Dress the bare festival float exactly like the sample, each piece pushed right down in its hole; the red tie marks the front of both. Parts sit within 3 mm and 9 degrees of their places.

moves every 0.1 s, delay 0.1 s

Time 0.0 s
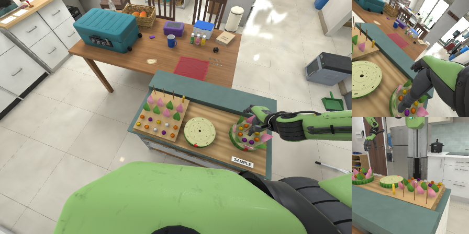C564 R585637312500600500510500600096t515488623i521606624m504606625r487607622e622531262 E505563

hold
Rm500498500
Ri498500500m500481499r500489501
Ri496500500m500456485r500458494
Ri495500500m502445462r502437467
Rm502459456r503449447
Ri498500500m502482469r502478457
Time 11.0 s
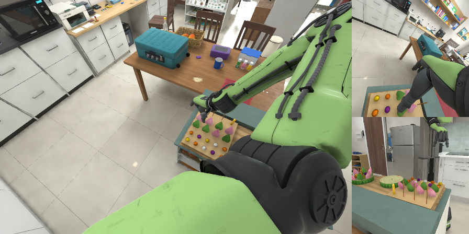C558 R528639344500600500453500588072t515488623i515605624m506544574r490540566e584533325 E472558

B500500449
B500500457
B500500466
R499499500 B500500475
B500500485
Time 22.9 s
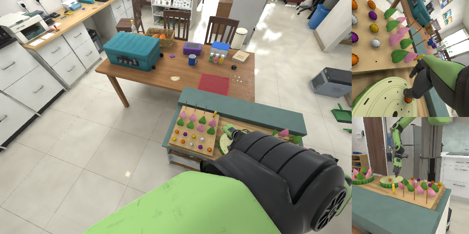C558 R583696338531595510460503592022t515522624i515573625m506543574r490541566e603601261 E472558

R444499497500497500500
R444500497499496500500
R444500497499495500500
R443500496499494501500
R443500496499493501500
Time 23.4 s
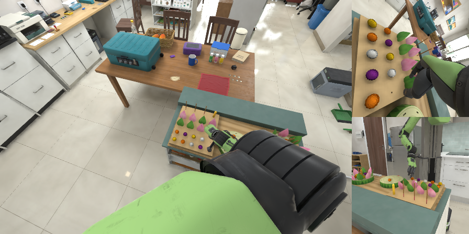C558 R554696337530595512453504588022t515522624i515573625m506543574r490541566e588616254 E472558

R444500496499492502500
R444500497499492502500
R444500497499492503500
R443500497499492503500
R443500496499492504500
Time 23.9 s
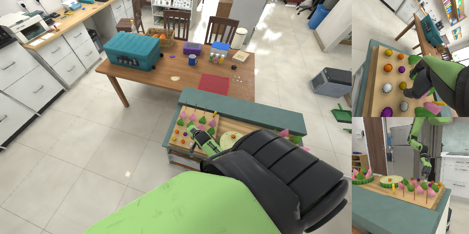C558 R528696336526595514443504582022t515522624i515573625m506543574r490541566e567628250 E472558

R445502496499493504500
R449505497499494505500
R457509498500496505500
R470512498500497503500
R483511498500498502500
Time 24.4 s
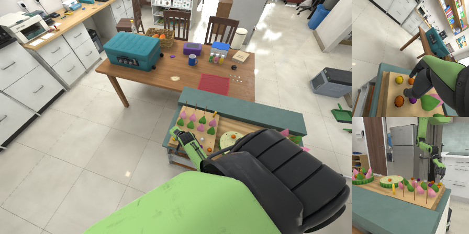C558 R500699335517597515433500574022t515522624i515573625m506543574r490541566e546634249 E472558

R492506499500499501500
hold
R499500499
hold
hold
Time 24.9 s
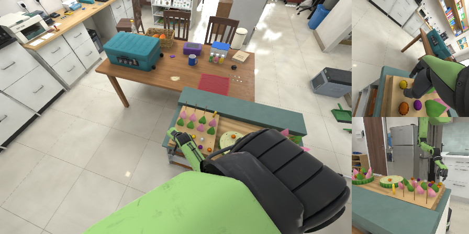C558 R497701334516597516432500573022t515522624i515573625m506543574r490541566e542634249 E472558

R500508501t500497500i500502500
R500517502
R500521502
R500519501
R500512500
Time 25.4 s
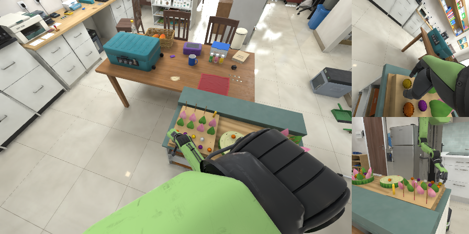C558 R497707335516597515432500573025t515519624i515575626m506544574r490541566e541634251 E472558

hold
hold
hold
Rt500506500i500494500
hold
Ri500494500
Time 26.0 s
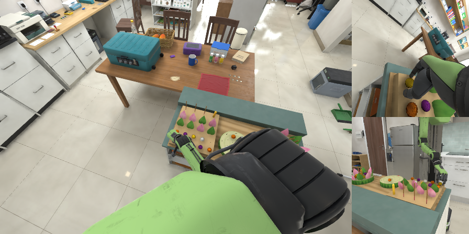C558 R497709335516597516432500573021t515521624i515572626m506544574r490541566e540634252 E472558

Rt500505500i500494500
Rt500504500i500499500
Rt500504500
Rt500505500
Rt500501499i500496499
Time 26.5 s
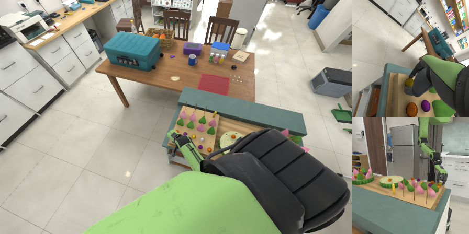C558 R497709335516597516432500573014t515528625i515570626m506544574r490541566e540634252 E472558

Rt501504498i501491498m500500499r500500499
Rt501505498i501490498m500500497r500500497
R500496500
R501489499t500506499m500500497r500500497
R501482499t500507499m500500497r500500497
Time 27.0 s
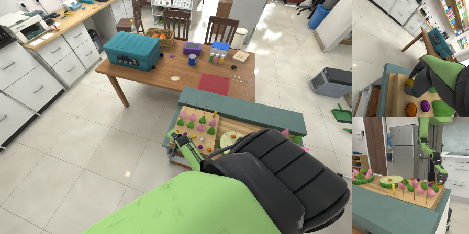C558 R497708335516597516432500573012t515528624i515567625m506544572r490541563e540634252 E472558

R501479499m500500497
R506479500500501500500m500500497r500500497
R514478501499503499500t501508498i501492498m500500497
R526480501499505498500m500500497r500501497
R539484500500506498500t501509498m500500497
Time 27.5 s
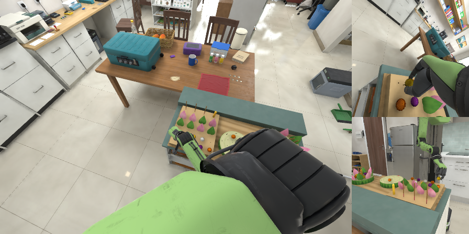C558 R501697335517597515434500575012t515528624i515567625m506544567r490541559e544634249 E472558

R549490499501507497500i501491498m500500497r500501498
R553494500501508497500t501510498i501490498m500501498r500501498
R554497501500509498500m500501498
R553498501500509498500r500501499
R554499500501508499500t501510497i502489497
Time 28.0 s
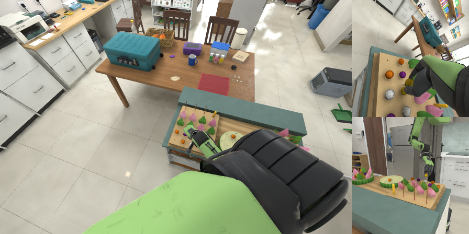C558 R526693335523597512445502584012t515528624i515567626m507545563r490542556e565629249 E472558

R555500500501508499500
R555500501501507500500t501511497
R554500501501506500500i501489497
R554500501500505500500t501512497
R554500501500504500500
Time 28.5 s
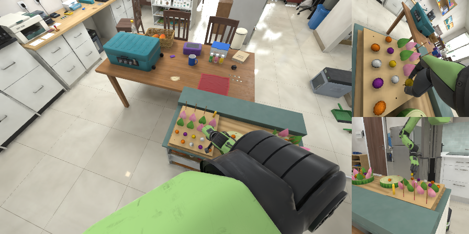C558 R554693334525596511456501590012t515528624i515567625m507545563r490543556e588616252 E472558

R554501501500503500500i502488497
R554502501t501513497
R551504501499502501500
R547507501499503502500
R537510501500505502500t501513496i501487496
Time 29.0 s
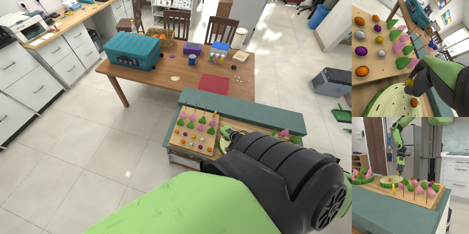C558 R581695334524597509461501592012t515529624i515567625m507545563r490543556e604599259 E472558

R524512501500506502500t501514496
R512510500501506502500i502486496
R504506500
hold
hold
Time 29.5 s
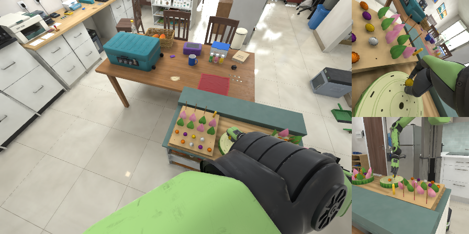C558 R591699334521597507468500595012t515529624i515567625m507545563r490543556e604599260 E472558

R499499500500500500500
hold
R500500500
R500501500
R498503499
R498504499
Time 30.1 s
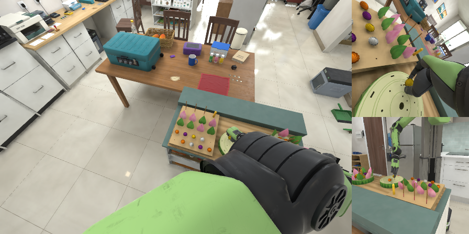C558 R591699334521597507468500595012t515529624i515567625m507545563r490543556e604599260 E472558

R499504500500501500500
R500503501500502500500
R500503501500503500500
R500504501
R500504501
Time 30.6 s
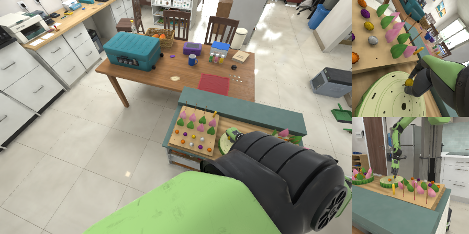C558 R590701334521597507471500596012t515529624i515567625m507545563r490543556e602601259 E472558

R500505500500501500500
R500505500
R500506500500501500500
R500506500500501500500
R499506500500502500500
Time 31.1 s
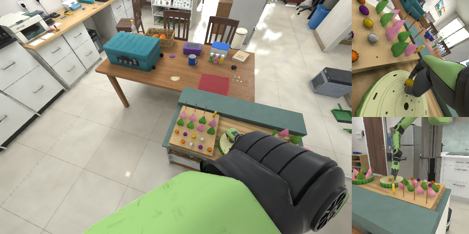C558 R590704334521597507472500596012t515529624i515567625m507545563r490543556e600604259 E472558

R499506500
R499505500500501500500
R500505500
R500504500500501500500
hold
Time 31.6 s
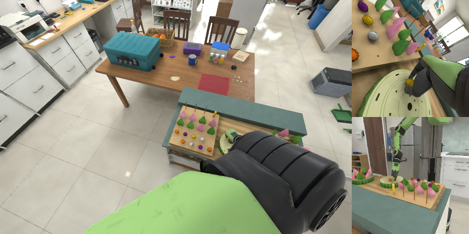C558 R590707334521597506474499597012t515529624i515567625m507545563r490543556e598607259 E472558

R500500500500500500500
hold
hold
hold
hold
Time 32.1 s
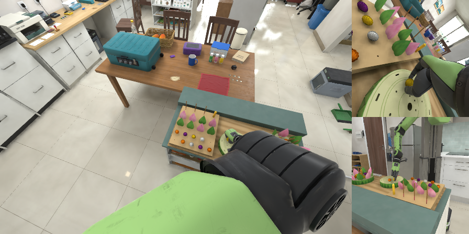C558 R590707334521597506474500597012t514529624i515567625m507545563r490543556e598607259 E472558

hold
Rt502508498i501492498
Rt500501500i500499500
Rt500499500i500501500
Rt500498500i500502500
Rt500497500i500503500
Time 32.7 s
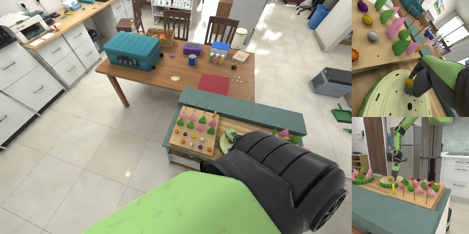C558 R590707334521597506474500597014t514528624i515568625m507545563r490543556e598607259 E472558

Rt500496500i500503500
R500500500t500496500m500500501
Rt500497500m500499505r500498505
Rt501498500m500498507r500499505
Rm500498508r500499505
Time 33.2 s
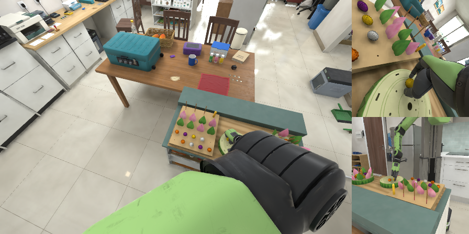C558 R590707334521597506474500597020t514523624i515572625m507544564r490542557e598607258 E472558

Rm500500506r500499505
Rt500499500m500501504r500499505
R500496500m500500502
R500490500m500500502
R500484500499499500500
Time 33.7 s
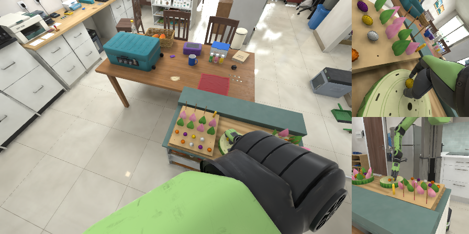C558 R590706334521597506474500597021t515522624i515572625m507543573r490540565e598606258 E472558

R498480500
R491481501499498499500
R478485503500497498500
R465490505
R454495507501499499500
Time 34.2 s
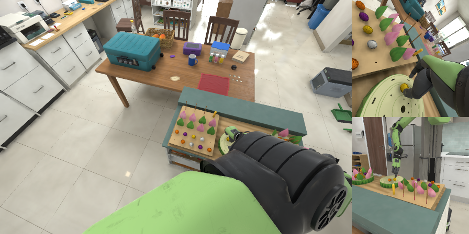C558 R586698335522597506471501596021t515521624i515572625m507543574r490541566e603600260 E472558

R448498508501499499500
R445499509500498499500
R444499509500496499500
R445500509500494499500
R446500509500493500500
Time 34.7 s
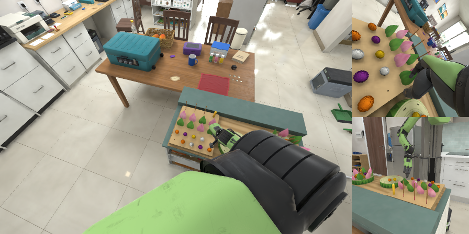C558 R560696340524597507468501595021t515521624i515572625m507543574r490541566e590615257 E472558

R445500509500492500500
R445500508499491500500
R444500508499490500500
R444501508500490500500
R445501508500490501500
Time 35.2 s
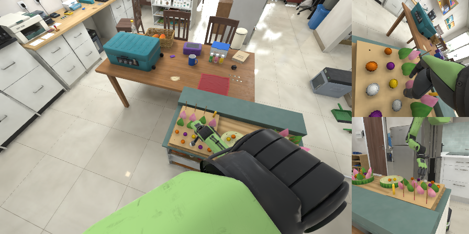C558 R532696345524597510455502589021t515521624i515572625m507543574r490541566e568628258 E472558

R446502508500491502500
R450505508500493503500
R458508506500494503500
R471511504500496502500
R484511501500497501500
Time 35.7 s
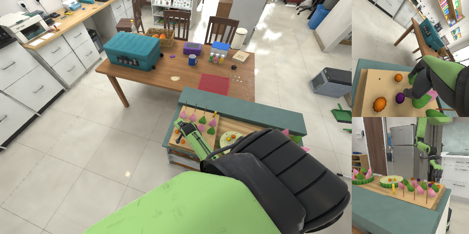C558 R507698349519597513442500581021t515521624i515572625m507543574r490541566e547634262 E472558

R493507500
hold
hold
hold
R499508501t500497500i500503500
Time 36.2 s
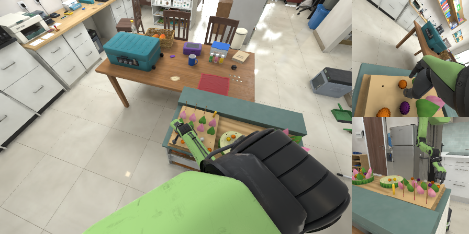C558 R502701350518597514440500580021t515521624i515572625m507543574r490541566e543634263 E472558

R499516503
R500520502i500502500
R500518501
R500511500500500500500
hold
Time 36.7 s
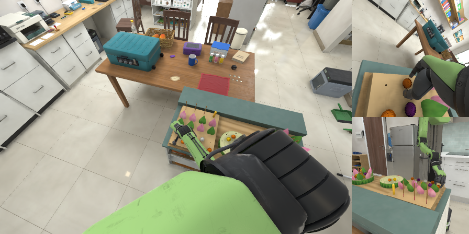C558 R502708350518597514440500580025t515519624i515575625m507543574r490541566e541634265 E472558

hold
hold
Rt500505500i500495500
hold
Rt500505500i500495500
Rt500504500i500495500
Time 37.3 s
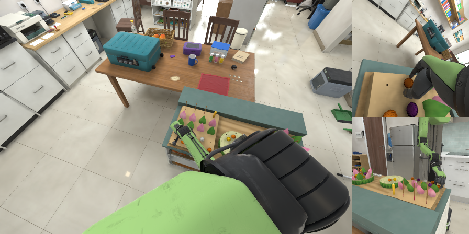C558 R502709350518597514440500580020t515522624i515571626m507543574r490541566e541634266 E472558

Rt500503500i500495500
Rt500503500i500494500
Rt500501500i500499500
Rt501504499i501494498m500500499
Rt501510498i502489497m500500497r500500497
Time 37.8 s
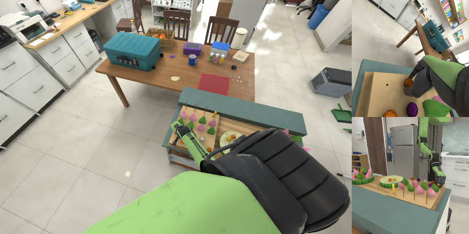C558 R502709350518597514440500580015t515525624i515567626m507543574r490541566e541634266 E472558

Rt501514497i502485496
R500496500m500500497r500500497
R500488500t501514497i501486496m500500497r500500497
R500481499t501514496m500500497
R501478499500501500500i502486496m500500497r500500497
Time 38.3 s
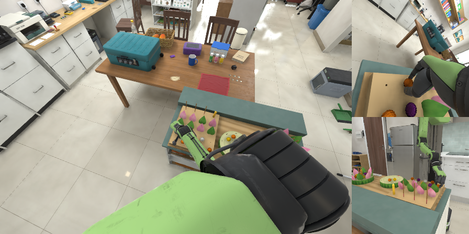C558 R502707350518597514440500580013t515526624i515566625m507543570r490541562e541634265 E472558

R507477498500502500500m500500497r500501497
R517477495500502499500
R530480490501503498500m500500497r500501497
R543486486502504498500
R551491483502505498500
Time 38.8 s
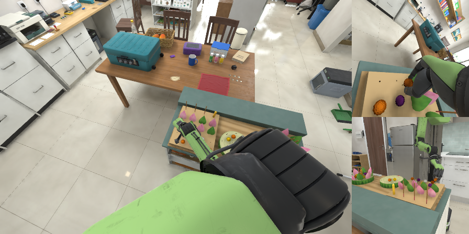C558 R509696348520597514442500582013t515527624i515566625m507543566r490542558e550633260 E472558

R554495483502505498500m500501498r500501499
R555498483502504498500
R554499484502503498500
R554500484
R554500484
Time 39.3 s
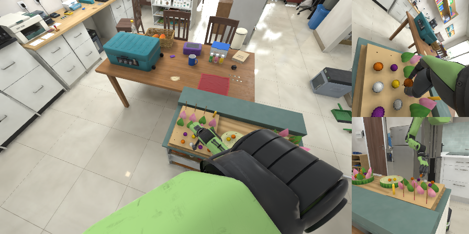C558 R536693339524596516449499586013t515527624i515566625m507544563r490543556e575624252 E472558

R555500484500499500500
R555500484500497500500
R555501485499495500500
R554502485498493500500
R553504486497494500500
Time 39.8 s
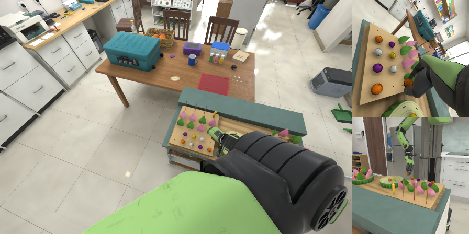C558 R564693331523596517446499584013t515527624i515566625m507544563r490543556e600604253 E472558

R549507487496497501500
R539510490497501502500
R526512493499505503500
R514511496500505502500
R505506498500503501500
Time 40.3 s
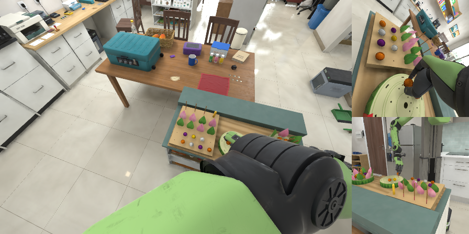C558 R586697325519597513443501582013t515527624i515566625m507544563r490543556e608593257 E472558

hold
hold
hold
R499502501500501500500
R499503501500502500500
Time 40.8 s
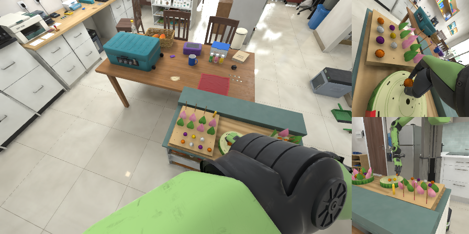C558 R588699324519597512446500584013t515527624i515566625m507544563r490543556e607595256 E472558

R499504500500503500500t503514497m500501499
R500504500
R500504501500502500500
R500504502500503500500
R500504501500503500500
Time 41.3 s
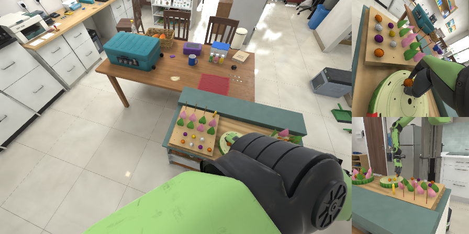C558 R587701325519597512449500586014t516526624i515566625m507545562r490543556e605597255 E472558

R500504500500502500500
R500505500500502500500
R499506500500502500500
R499506500500502500500
R500506500500502500500
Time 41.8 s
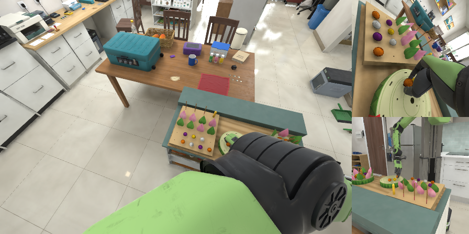C558 R587704325520597511453500588014t516526624i515565625m507545562r490543556e603600254 E472558

R500506500500502500500
R499506500500502500500
R500505501500502500500
R500504501500502500500
hold
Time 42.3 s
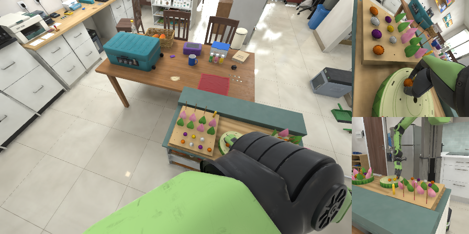C558 R588706325520597510456500590014t516526624i515565625m507545562r490543556e601603254 E472558

hold
R500502500
hold
Rt501509498i501491498
R500501500t500502500i500498500
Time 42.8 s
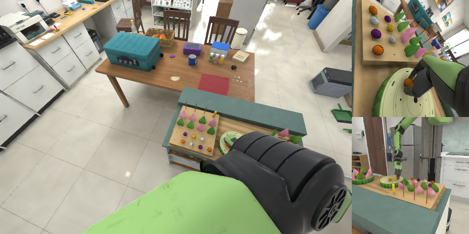C558 R588707325520597510457500590014t515526624i515565625m507545562r490543556e601604254 E472558

R500500500t500499500i500501500
Rt500498500i500502500
R500498500t500497500i500503500
R500492500499500500500t500496500i500504500
R500485500498499500500m500500501r500500501
